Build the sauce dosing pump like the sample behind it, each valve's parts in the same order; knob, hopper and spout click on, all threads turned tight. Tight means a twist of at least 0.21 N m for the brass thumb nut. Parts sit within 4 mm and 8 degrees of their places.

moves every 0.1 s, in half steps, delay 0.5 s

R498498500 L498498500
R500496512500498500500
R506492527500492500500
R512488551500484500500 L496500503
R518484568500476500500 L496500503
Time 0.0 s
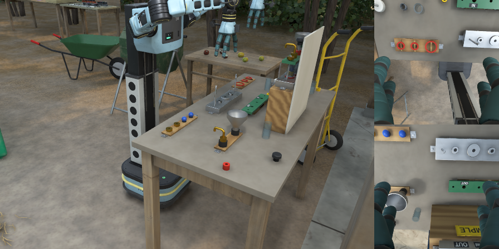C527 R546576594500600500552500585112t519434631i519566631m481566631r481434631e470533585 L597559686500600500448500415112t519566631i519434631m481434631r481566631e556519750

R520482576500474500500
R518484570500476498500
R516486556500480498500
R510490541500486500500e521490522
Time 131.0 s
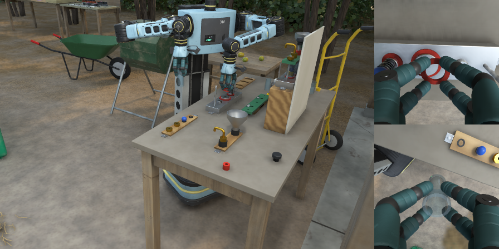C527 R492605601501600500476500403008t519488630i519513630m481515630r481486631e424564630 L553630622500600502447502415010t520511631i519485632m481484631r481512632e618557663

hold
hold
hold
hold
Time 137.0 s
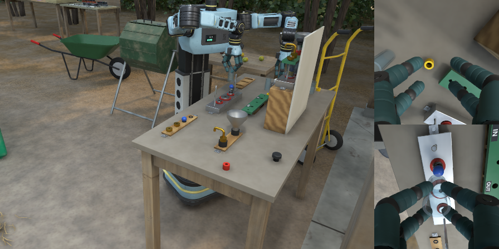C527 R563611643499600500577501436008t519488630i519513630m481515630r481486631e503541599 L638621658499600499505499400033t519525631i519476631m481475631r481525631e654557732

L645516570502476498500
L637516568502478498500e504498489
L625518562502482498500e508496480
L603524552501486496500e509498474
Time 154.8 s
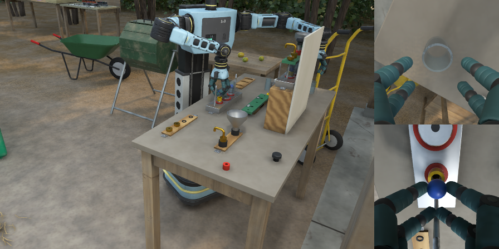C527 R543633611500600500583500445020t519483631i519518631m481506627r481492628e472554595 L692623682500600500400500497060t519538631i519462631m481462631r481537631e651560746

R496504501 L496528501t500495500i500505500m500505500r500495500
L496514503t500495500i500505500m500505500r500495500
Lt500495500i500505500m500505500r500495500
L498500500t500495500i500505500m500505500r500495500
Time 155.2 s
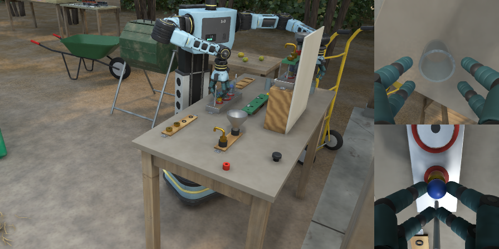C527 R543637612500600500583500445020t519483631i519518631m481506627r481492628e473556595 L692633681499600500400499497058t519537631i519463631m481463631r481537631e652562745

Lt500501500i500500499m500502500r500499500
Lt500497499i500506499m500506499r500495499
Lt500494499i500511498m500511498r500490498
Rt500507498i500489496 L498496500t500490498i500515497m500514496r500486497
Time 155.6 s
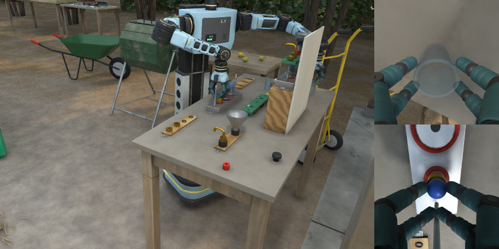C527 R543638612500600500583500445020t519483631i519518631m481506627r481492628e473556595 L692639681500600500400500497046t519531631i519469631m481469631r481531631e652563743

Rt500502499i500496499m500499500r500501500 L496482501
Rt500499500i500501500m500501500r500499500 L487466499500502498500i500513497m500513497
Rt500497500i500503500m500503500r500497500 L459460488500506498500
Rt500495500i500505500m500505500r500495500 L425462473500510500500
L390466460500518500500
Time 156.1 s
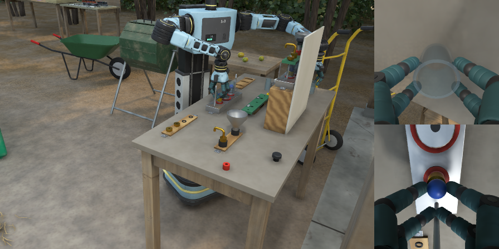C527 R543638612500600500583500445020t519483631i519518631m481506627r481492628e473556595 L692640681500600500400500497041t519529631i519471631m481472631r481528631e652563743

Rt500498500i500501500m500508501r500493501 L367464450500522500500
Rm500510503r500492502 L354462446500528500500
R498496500m500510503r500492502 L350460445500532502500
R498484500m500508503r500494502 L348460446500536502500
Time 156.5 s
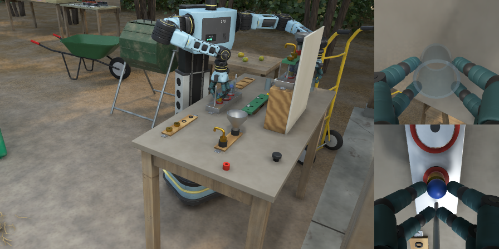C527 R543638612500600500583500445024t519480631i519521631m481507627r481490628e473556595 L688635680500600500400500499040t519528631i519471631m481472631r481528631e651562745

R498466500t500498500i500502500m500506502r500494502 L348460446500538502500
R496442501m500504501r500496501 L348462446500540502500
R495418497500504500500m500503500 L347462444500542502500
R492398481500514500500m500502500e474458512 L347462444500544502500e515474395
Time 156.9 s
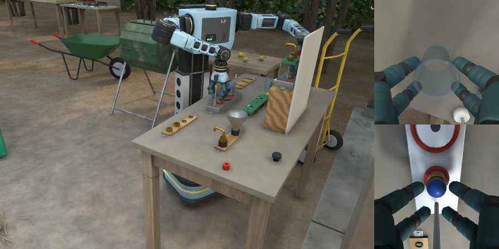C527 R543638612500600500583500445030t519477631i519523631m481516629r481483629e473556595 L666629671501600500401501513040t519528631i519471631m481472631r481528631e651562746

R486390460500524500500 L347460444500544502500
R474414422500532500500 L348460446500544502500
R461454390500538500500 L348460446500544502500
R455500370500542500500 L346460446498546502500
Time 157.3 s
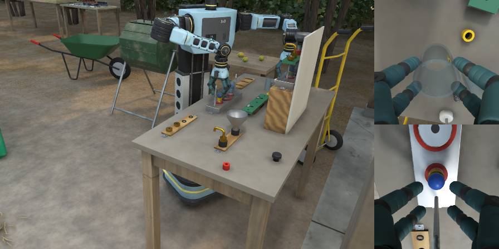C527 R543631612500600500583500444032t519476631i519524631m481523631r481477631e472554595 L640622662501600500406501535040t519528631i519471631m481472631r481528631e653561738

R454534368500542500500 L347462444498544502500e454476356
R456552378500540500500 L348462446500542502500e438472358
R462558394498534500500 L348464446500540502500e420470361
R470556416498526500500 L346472446500538502500
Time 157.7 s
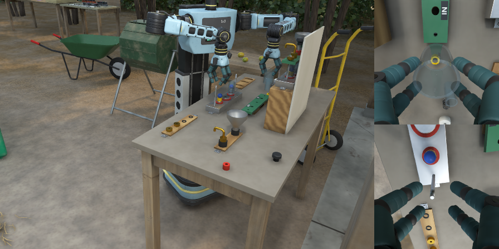C527 R540614603500600500574500433033t519475631i519525631m481524631r481476631e466548598 L613615652501600500419501559040t519528631i519471631m481472631r481528631e655557718

R477554439496518501500 L348488448498536502500
R486546462496512501500e515512493 L366522454498532502500
R492538479498508500500e509504496 L390556463498526502500
R498524492e509504496 L428578478498520502500
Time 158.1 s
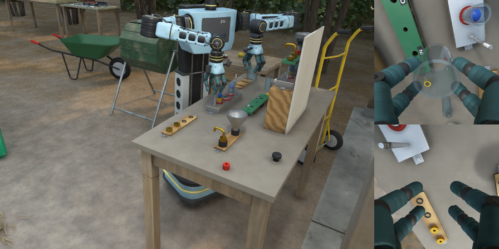C527 R533619580501600501555501417033t519475631i519525631m481524631r481476631e460551599 L587609642501600500437501578040t519528631i519471631m481472631r481528631e648553693

R502512498 L459582490498514502500
R502504502 L483568497498510502500
R501500504498500500500 L494552499498506502500
L498534500
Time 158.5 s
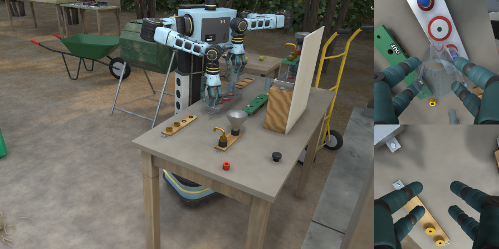C527 R529629569500600501546500411033t519475631i519525631m481524631r481476631e460555599 L562609632502600500454500589040t519528631i519471631m481472631r481528631e630550671

L498520502
hold
hold
hold
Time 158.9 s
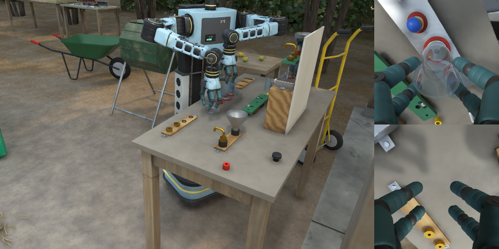C527 R529631568500600501545500411033t519475631i519525631m481524631r481476631e461555598 L555622630501600501462500593040t519528631i519471631m481472631r481528631e622557665

hold
hold
R503498504 L503498504
hold
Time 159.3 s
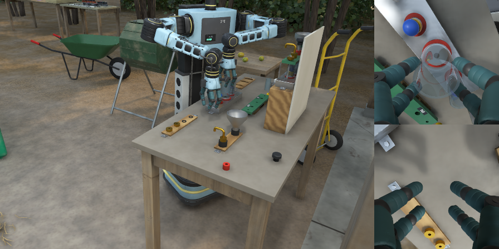C527 R529631568500600500545500411033t519475631i519525631m481524631r481476631e461555598 L555626630501600500463500593040t519528631i519471631m481472631r481528631e622559664

hold
L503500504
R501498504
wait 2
L501508504
L499516504
L499520504
L500518502
L500514502
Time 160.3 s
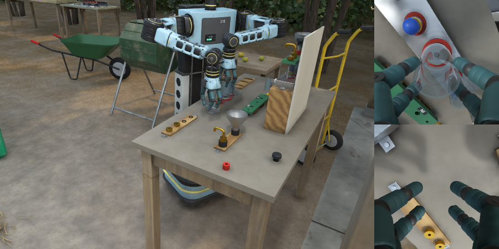C527 R529631569500600500545500411033t519475631i519525631m481524631r481476631e461555598 L555626630501600500463500593040t519528631i519471631m481472631r481528631e622559665

L500512502
L501510504
hold
L501502504
